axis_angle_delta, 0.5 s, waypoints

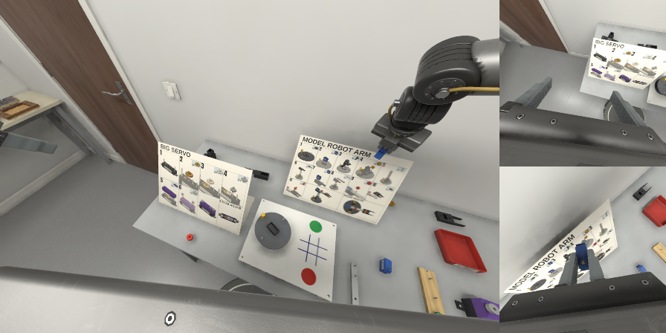R 558 -398 355, 33 -33 -88, -71 -70 -1, 19. L 336 468 522, 53 7 -84, -22 -95 -22, 110. Base. Head 5 50. Camera 128 7 728, 64 6 -77, 9 -100 0

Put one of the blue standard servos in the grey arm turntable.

right position: 0.0 0.1 0.0; rotation: -0.88 -0.44 -0.17 0.1; gripper: 0.0
left position: -0.1 0.0 0.0; rotation: -0.01 -0.97 -0.23 0.1
base: 0.0 0.0 -12.0
